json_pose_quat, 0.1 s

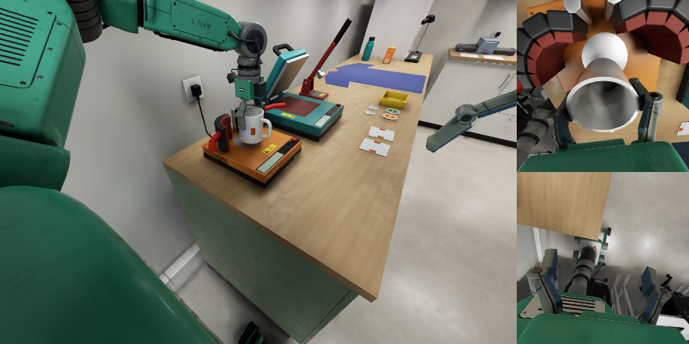R 399 -70 286, 0 0 -100, 0 -100 0, 116. L 548 409 141, 0 0 -100, 100 5 0, 82. Camera 111 53 419, 60 45 -66, 60 -80 0
{"right": {"position": [0.399, -0.070, 0.286], "rotation": [0.001, 1.000, 0.000, -0.001], "gripper": 0.116}, "left": {"position": [0.548, 0.409, 0.141], "rotation": [0.000, -0.690, -0.724, 0.003], "gripper": 0.082}}

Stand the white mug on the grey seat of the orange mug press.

{"right": {"rotation": [0.000, 1.000, 0.000, 0.000]}, "left": {"position": [0.554, 0.435, 0.139], "rotation": [-0.001, -0.706, -0.708, 0.000], "gripper": 0.073}}
